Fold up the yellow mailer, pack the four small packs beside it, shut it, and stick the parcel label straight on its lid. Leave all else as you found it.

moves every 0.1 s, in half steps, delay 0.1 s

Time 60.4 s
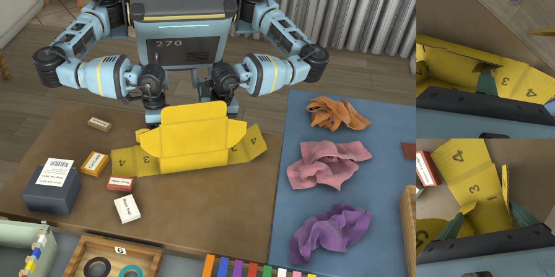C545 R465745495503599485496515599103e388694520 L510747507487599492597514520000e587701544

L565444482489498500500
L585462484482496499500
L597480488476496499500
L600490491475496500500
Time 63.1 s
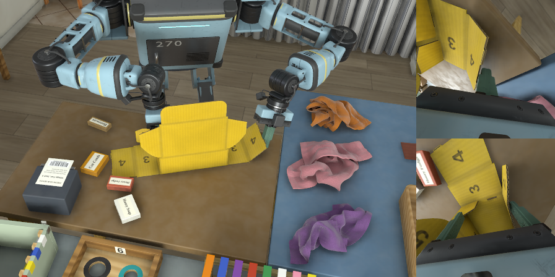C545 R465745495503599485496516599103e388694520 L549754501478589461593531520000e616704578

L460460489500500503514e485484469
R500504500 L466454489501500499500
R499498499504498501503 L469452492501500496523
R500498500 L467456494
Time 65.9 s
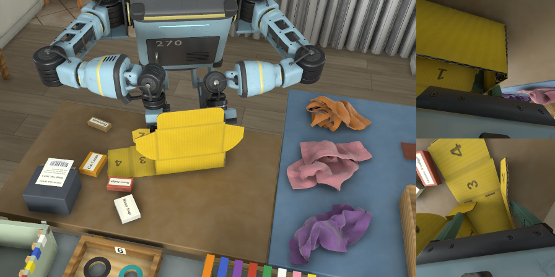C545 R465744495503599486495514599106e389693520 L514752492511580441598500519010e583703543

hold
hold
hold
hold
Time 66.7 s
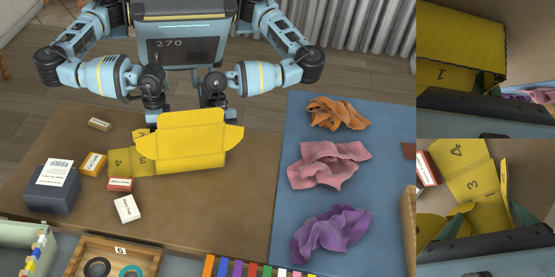C545 R465744495503599486495514599106e389693520 L515752492511580441598500519009e584703543

R500504500501500501492 L504504493498500482500
R500506497 L506496491497500477500
R500510497 L507490496497500480500
R501510499501500499500 L504500499498500487497
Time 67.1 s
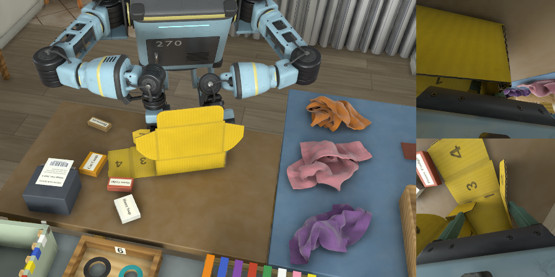C545 R465745494502599486495514599098e389693520 L515752491521577440598488519017e580702541

L501514499e489500495
R500508500 L500522497499498499496e494504497
L499526499499498499509
L500536497
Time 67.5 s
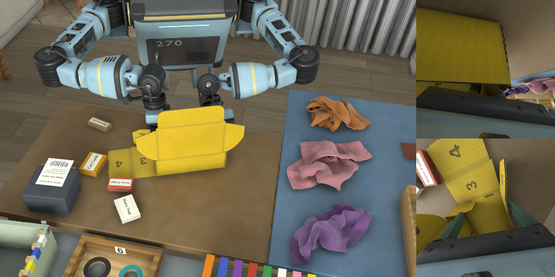C545 R465745494503599485495515599098e389694520 L516752491523576440597486519016e579701540

L499540499
L501538499
L500536497
hold
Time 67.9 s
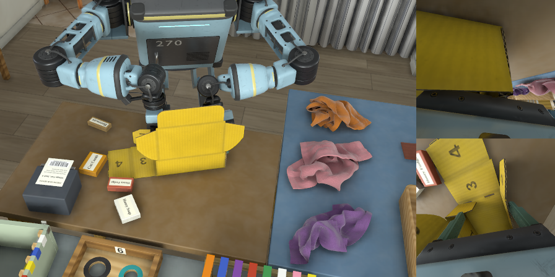C545 R465745494503599485495515599098e389694520 L516754491523577441597486519018e578702540

hold
hold
L496520501504500507503
L494506506513500518508
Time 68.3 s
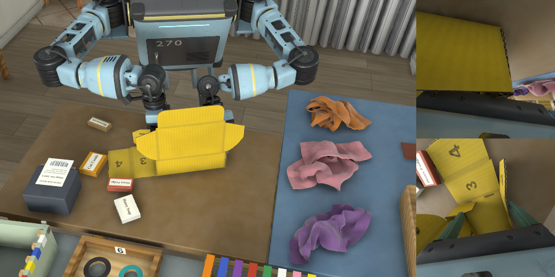C545 R465745494503599485495515599098e389694520 L516754492523578442597486519018e578702540

L493490507515498522500
L494476509513498521500
L496480507507500513500
hold
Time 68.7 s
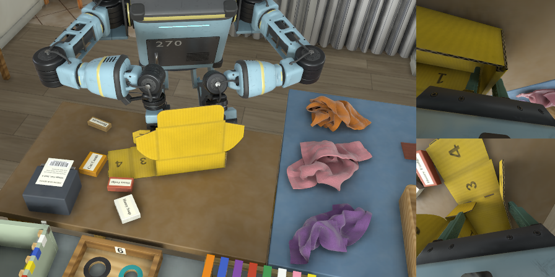C545 R465745494503599485495515599098e388694520 L514751494510587452598499519026e583702542

L499500499
L500502497500500500500
L499502499500500500482
hold
L500500500
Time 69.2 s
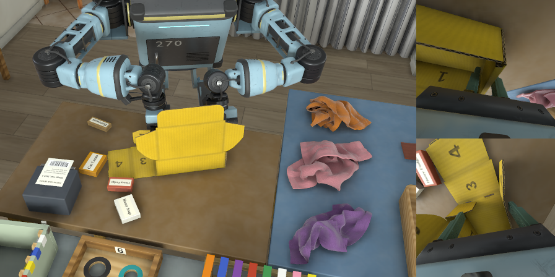C545 R465745494503599486495515599098e388694520 L514751494509588453598500519024e583702542

hold
R499502499503500500513
R491476494
R484452493503502500500e489470503
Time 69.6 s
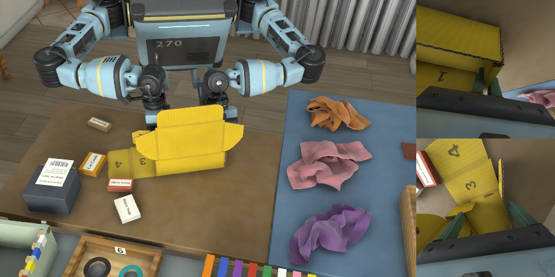C545 R465745494503599486495514599106e388694520 L514751494510587452598500519009e583702542

R486454500506520497486
R487472510507540496467 L503500500
R490488516508554491500 L511500500e511492505
R492498520510562490466 L518500501500502500500
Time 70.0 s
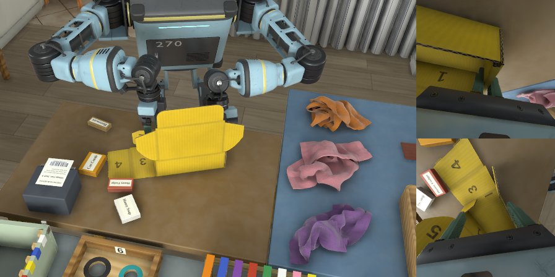C545 R462736495503599489516510598085e386689520 L515751494509587452598500519009e584702542

R492502523511564491500 L523500502500504500500
R492502523511566491475 L524502504
R492500523511566491500 L526500502500502500500
R492500523511566491476e479502510 L521500501500502500500
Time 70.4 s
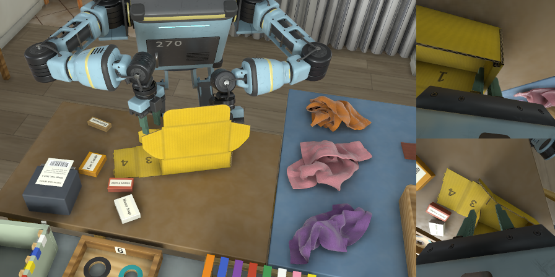C545 R460736500506600494561501579039e383691522 L520751494508587452599500517009e588701545

R493500521510566490500e475500512 L513500501500502500500
R493500521510566490476e478502512
R492502523513566490500
R492500520511562491500
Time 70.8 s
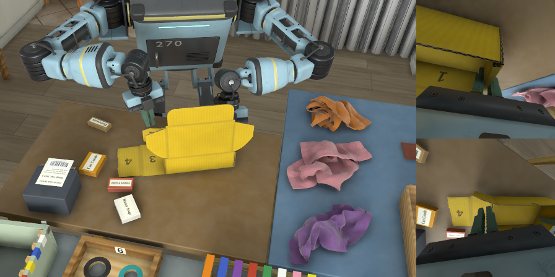C545 R458736505512599497592491539000e378692524 L522751495508587452599500516009e591701547

R496500513507538496500
R499500504
R500500500500502500500
hold
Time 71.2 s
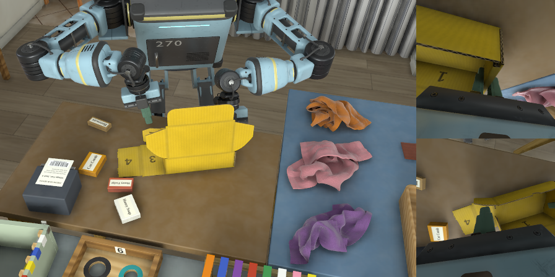C545 R457736507514599497598486516000e375693526 L522751494508587452599500516009e591701547

hold
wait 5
R505532521
R508564538500498500500
R502574524
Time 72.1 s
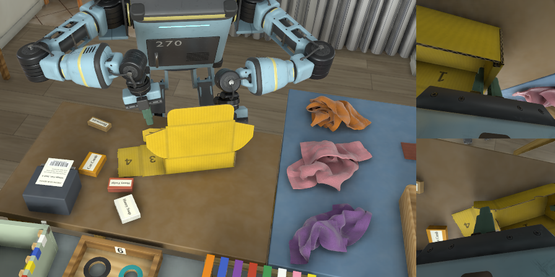C545 R458741510514599497598487516000e375694526 L522751494508587452599500516009e591701547

R496566496e493526507
R490540468
R491512449
R503500442 L501500501
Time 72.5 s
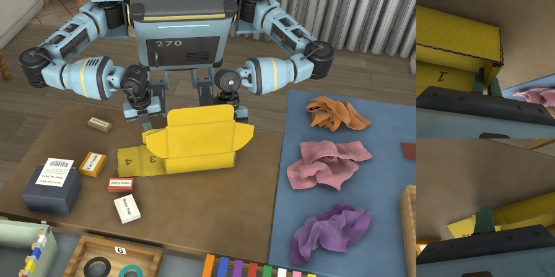C545 R457752507514599497598487517000e374700527 L522751494508587452599500516009e591701547

R522500446
R539500457
R550500471
R558498492
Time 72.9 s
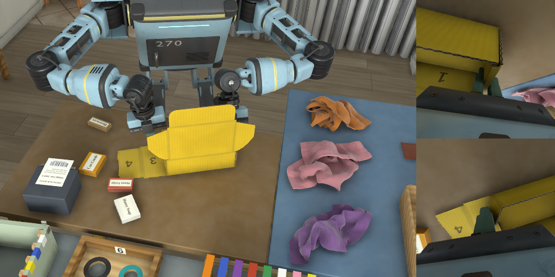C545 R462752497514599498598487517000e381700524 L522751494509588452599500517009e591701547

R560498510e544498481
R549500525e537496485
R535500533
R517498522
